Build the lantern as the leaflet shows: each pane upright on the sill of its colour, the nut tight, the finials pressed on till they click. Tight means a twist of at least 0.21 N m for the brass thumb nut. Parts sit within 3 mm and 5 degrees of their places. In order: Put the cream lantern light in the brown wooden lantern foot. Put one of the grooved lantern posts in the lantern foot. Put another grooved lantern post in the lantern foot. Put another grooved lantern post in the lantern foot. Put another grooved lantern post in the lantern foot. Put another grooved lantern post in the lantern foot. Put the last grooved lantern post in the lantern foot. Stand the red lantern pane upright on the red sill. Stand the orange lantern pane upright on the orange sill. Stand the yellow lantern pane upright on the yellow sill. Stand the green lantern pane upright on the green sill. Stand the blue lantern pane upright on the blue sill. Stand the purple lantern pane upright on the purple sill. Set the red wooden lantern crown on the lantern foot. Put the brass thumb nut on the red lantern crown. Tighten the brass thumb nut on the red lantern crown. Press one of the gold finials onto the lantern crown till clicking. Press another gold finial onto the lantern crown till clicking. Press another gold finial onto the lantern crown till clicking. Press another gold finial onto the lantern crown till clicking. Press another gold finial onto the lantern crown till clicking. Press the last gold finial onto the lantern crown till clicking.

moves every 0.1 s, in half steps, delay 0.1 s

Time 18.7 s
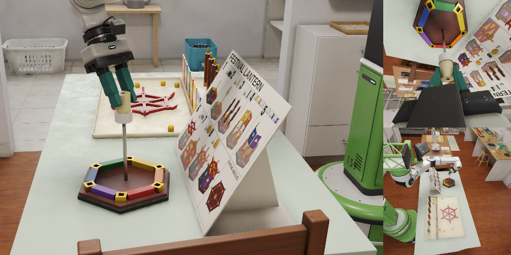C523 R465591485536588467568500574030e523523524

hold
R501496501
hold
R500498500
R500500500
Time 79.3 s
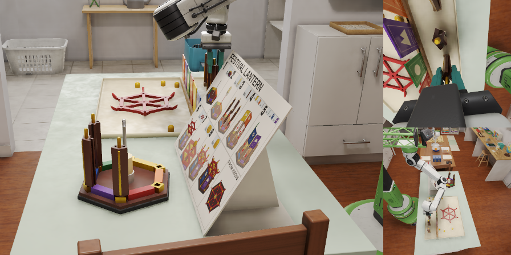C523 R521618636500600500599500512023e490560560

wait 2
R500482500
R500464500500502500500
R500440497500510500500
R498424491500520500500
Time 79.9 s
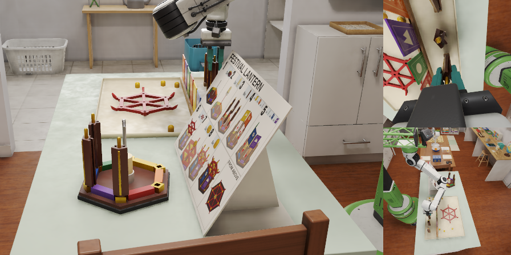C523 R521613636500600500599500511022e488557560

R492410480500528500500e470450495
R486406467500536500500e460428483
R478416452500538500500e456420464
R471432437500538500500e463432445
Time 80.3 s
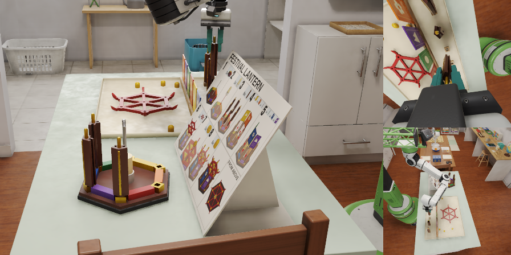C523 R519596632500600501600500492022e483547558

R465452418499538499500
R460470406497538500500
R457488401499536501500
R456500399500534500500
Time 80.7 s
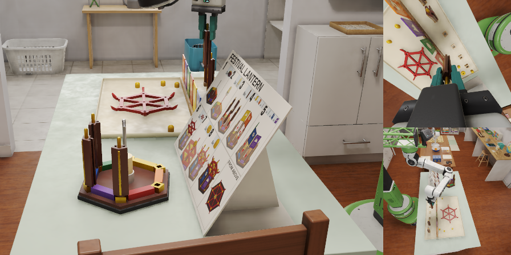C523 R511585613500600500592500461022e476537536

R454508398499530499500
R455512395497530500500e518486375
R456512396499530501500e526482375
R454512398500530500500e537484376
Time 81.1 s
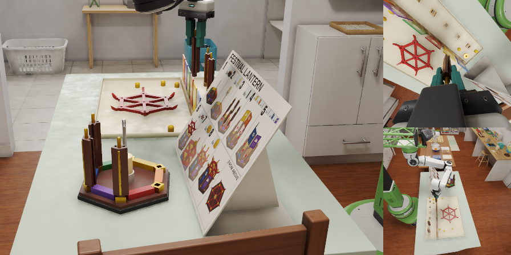C523 R502586594500600500582500443022e478535515

R454514398500530500500e547484380
R456514396500530500500e555482389
R456512396500530500500e561476392
R454512398500530500500
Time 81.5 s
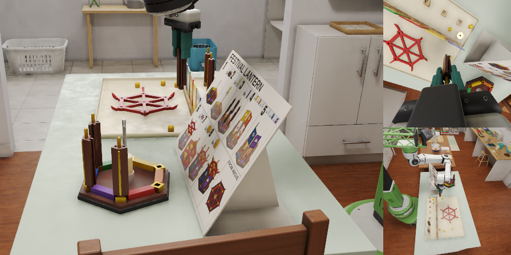C523 R492589572500600501567500426022e488532489

R454512398499530501500
R457512398499530501500
R456512399500530500500
R454512398499530499500
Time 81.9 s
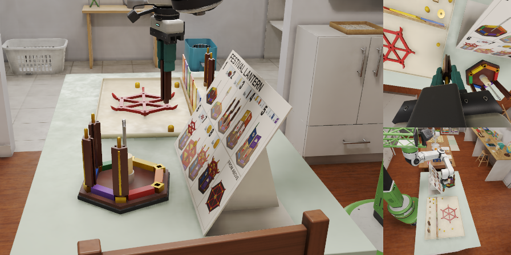C523 R482593547500600500547500412022e506526466

R454514398499530501500
R454516398499530501500
R457520398500532500500e552488465
R457526401500532500500e544490473
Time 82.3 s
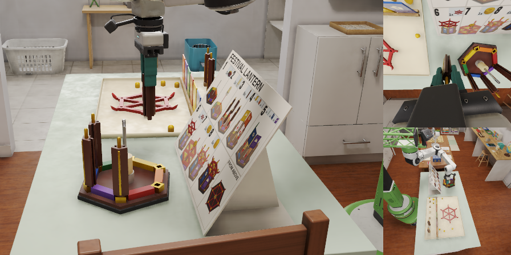C523 R473596528500600500529500404022e516524458

R461538411499532501500
R468548427499532501500
R480548458500522500500
R495540486
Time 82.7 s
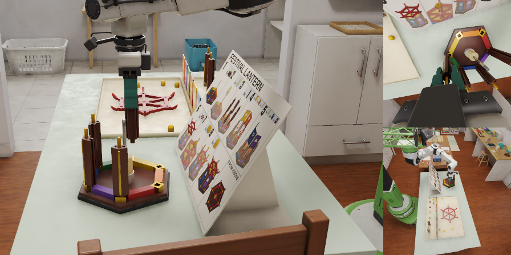C523 R464604509500600500506500400022e523524454

R500522500
hold
hold
hold
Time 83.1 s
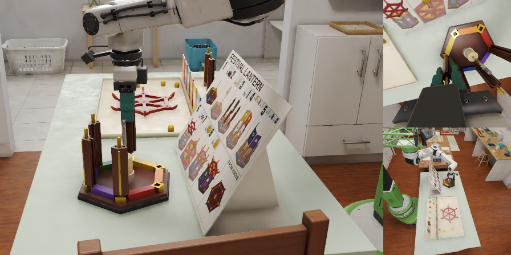C523 R464609507500600500502500400022e523528455

hold
R501506501501502501500
R501512501
R501514501
R500512500
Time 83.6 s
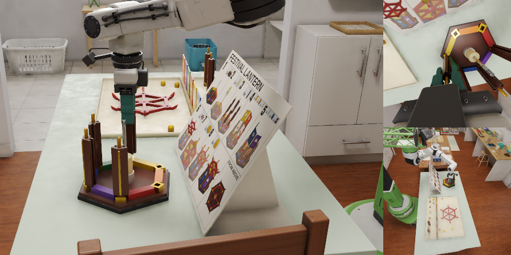C523 R464611507500600501501501400022e524529455

R500516500
R500518500
R500512500
hold
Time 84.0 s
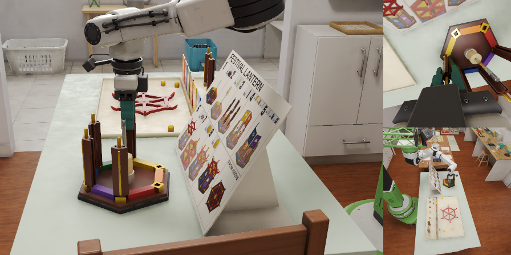C523 R464614507500600500501500400022e524531455

hold
R500502500499500501517
hold
R500502500
hold
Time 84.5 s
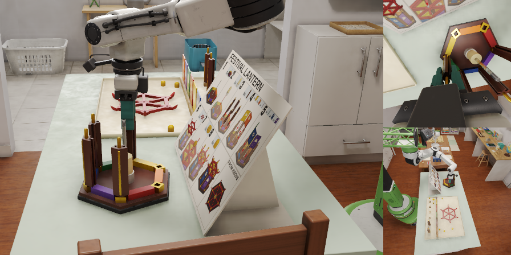C523 R464614507499600500501500400024e524531455

hold
hold
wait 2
R500484500
R501464501
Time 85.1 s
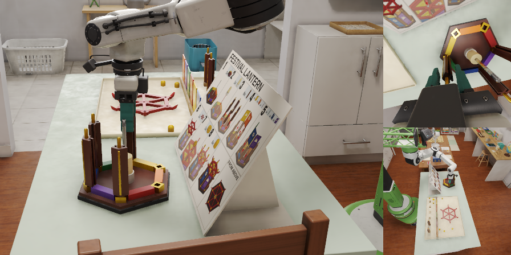C523 R464615507499600500501500400039e524531455

R501446504500494500500e500466492
R502434509500488500500e500462492
R509428524501478499500
R517430545501468499500e490482501
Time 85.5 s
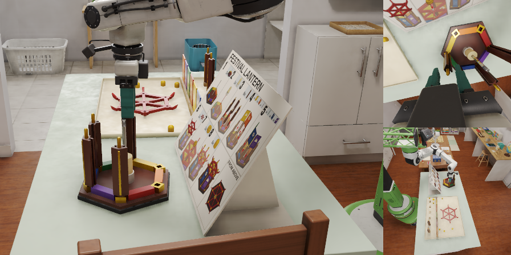C523 R464604508499600500505500400039e524525454

R526444569500464500500e477494510
R532462585500464500500
R533480595500464500500
R534494599501466499500
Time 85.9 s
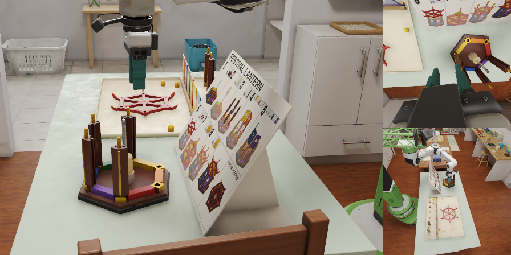C523 R470592524499600500533501406039e517523458

R537500602501468499500
R539506601500470500500e436522554
R539508601500470500500e434522561
R539510601501470499500
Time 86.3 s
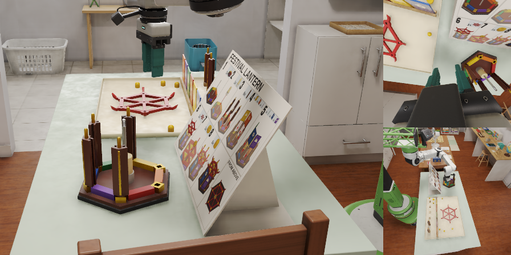C523 R478592545499600500554501416039e503528469

R537510602501470499500
R537510602500470500500
R539508601500470500500
R537510599500470500500
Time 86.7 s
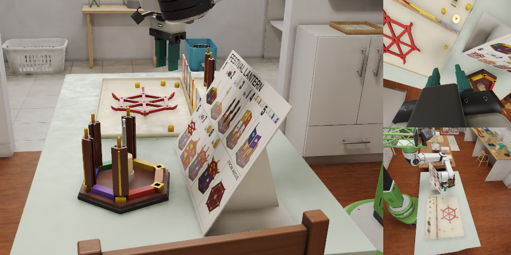C523 R486594567499600500571501430039e490536487

R536510600500472500500
R537510602500472500500e460528607
R539508601501470499500e469526608
R536508600501470499500e477526608
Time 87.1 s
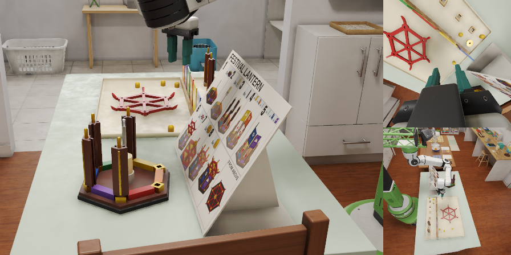C523 R493596586500600500583500445039e483541504

R537510602500470500500e484526610
R539510601500470500500e491522611
R539510601501472501500
R536510600501472501500
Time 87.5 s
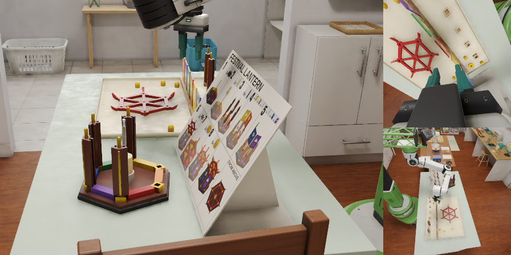C523 R501598608500600499594499465039e480547528

R537510599500472500500
R537508599500470500500
R537508602503470500500
R536510600503472500500e527500597
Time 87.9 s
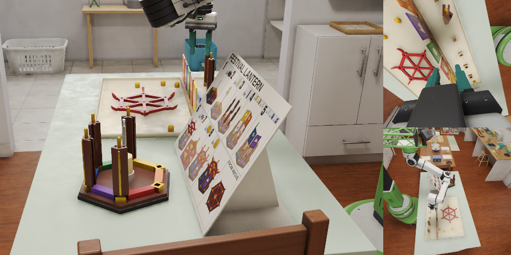C523 R509600629500600499599500486039e482550552

R533510592501474501500
R529506579501476501500
R523504563503482500500
R515504546503488500500
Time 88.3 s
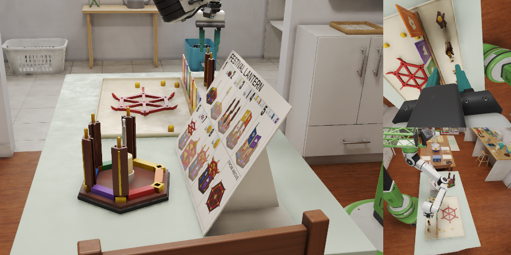C523 R517603650500600499600500507039e490550574

R507502526500492500500
hold
hold
hold
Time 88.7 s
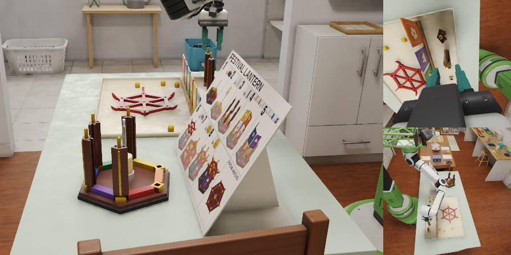C523 R519603655500600499599500512039e492550578

R501516501503502500500
R501532501
R500548500
R499554499
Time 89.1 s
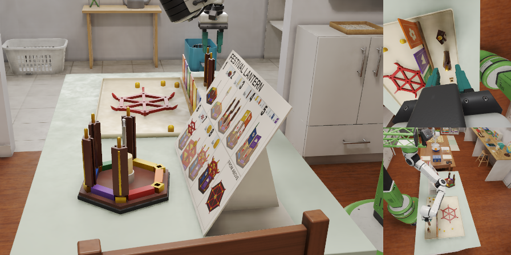C523 R519606655500600500599500511039e493552577

R500550500e507518493
R500538500e504512496
R500522500e503506497
hold
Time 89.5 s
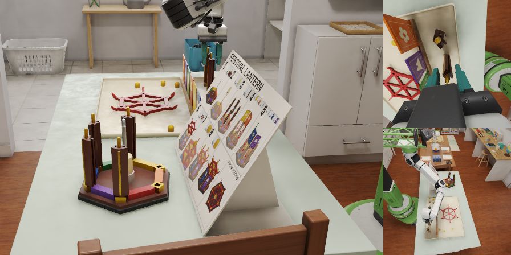C523 R519617655500600500599500511039e494556576

hold
R501500499500500500461
hold
hold
hold
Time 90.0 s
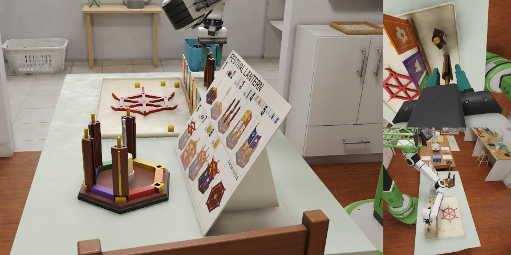C523 R519618655500600501599500511039e495556576

hold
hold
hold
hold
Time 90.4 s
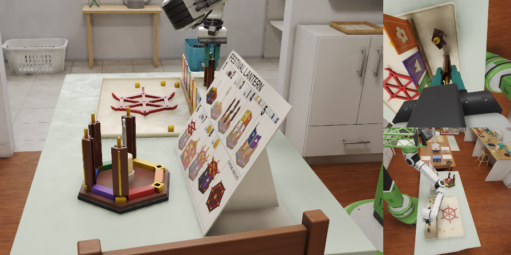C523 R519618655500600501599500511022e495556576

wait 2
R500484500
R500466500500498500500
R499444499500490500500
R496430496500480500500
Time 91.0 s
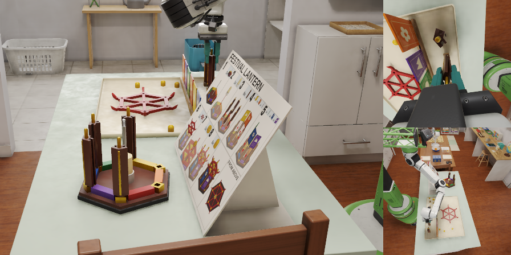C523 R519611655500600501599500514022e493554576

R493420487500470500500
R492418477500466500500e478474488
R487424468500464500500e473468479
R483436458499462499500e466458469
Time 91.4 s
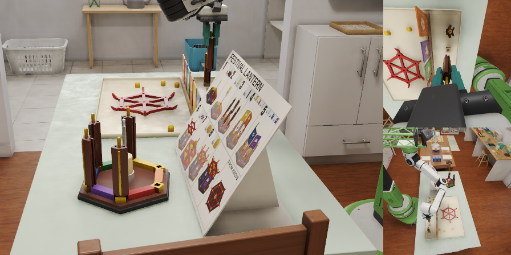C523 R517596652500600501594500534022e490550574

R478448447499462499500e459450456
R474460437499464499500e457446445
R472472428499462499500e460456431
R466482419500462500500e469476420
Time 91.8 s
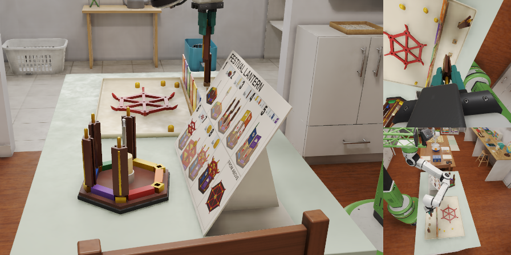C523 R512586640500600501581500559022e482540565

R464492411500464500500e473478406
R463502404499464499500e479486394
R461508399499464499500e490502389
R461512399499464499500e502516387
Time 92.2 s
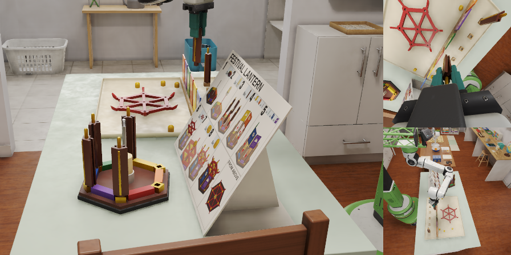C523 R503585617500600501559499581022e476536539

R463512398499464499500e510516387
R466512398499466499500e517514386
R467510397499466501500
R467510397499464501500
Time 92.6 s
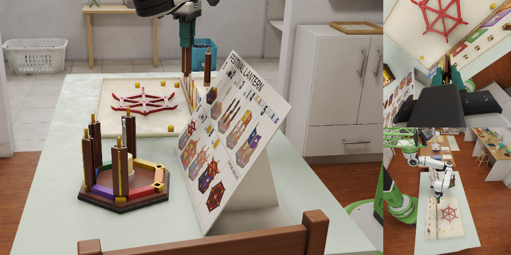C523 R496588598500600501539499592022e478539521

R470512397499464499500
R472512396499466499500e551506390
R474512396500466500500e558500392
R477510396500464500500
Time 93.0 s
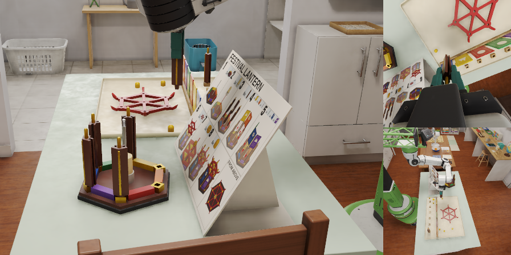C523 R490590576500600501513499599022e487541496

R479512394499464499500
R481512395497464500500
R483512393499464501500e581496417
R486510393500464500500e587494423
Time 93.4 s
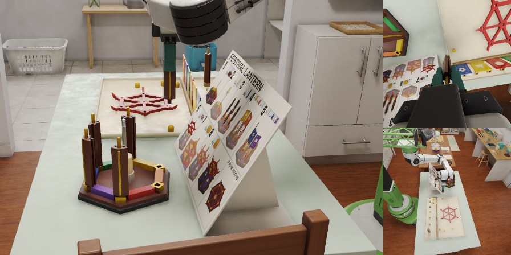C523 R485593553500600501486499599022e503543475

R489510393500466500500e590494430
R491510394500466500500
R496510392499464499500
R497512391499464499500
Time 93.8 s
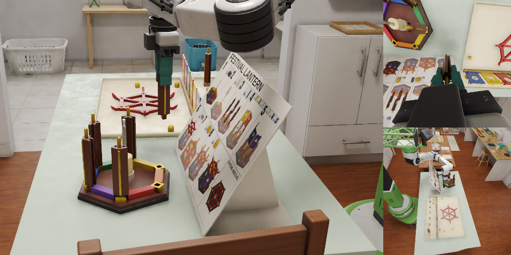C523 R483595530500600501461499592022e522542460

R499512392499466501500e588492462
R499512392499466501500e583490469
R499510392500464500500e579492476
R499512392500464500500
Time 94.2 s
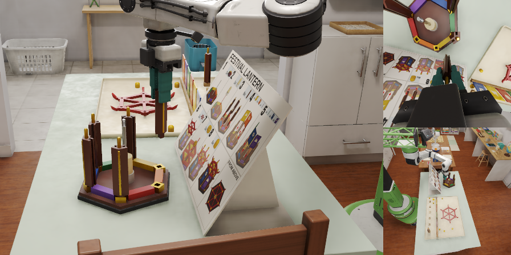C523 R483598507500600501438499579022e542541451

R500516394499464499500
R500518397499464499500
R499522405499466501500
R500528421499468501500e535506500
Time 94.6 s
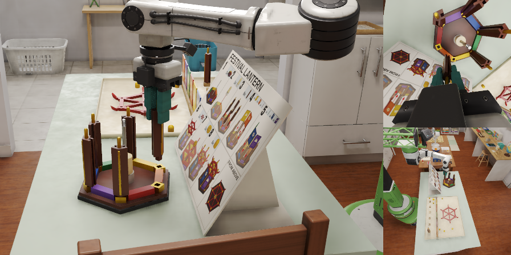C523 R482602484501600501420500559022e556541449

R500534453499480501500e518508502
R499534484
R500520500
R501506501500500500500
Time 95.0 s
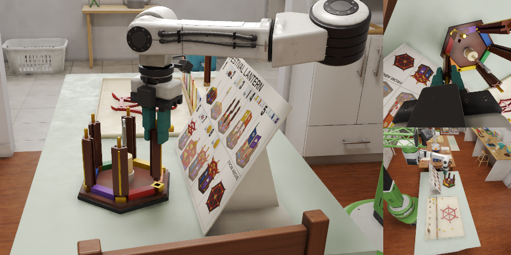C523 R482609476500600500413500550022e561544449

hold
hold
R499504501499498499500
R499508501500496497500
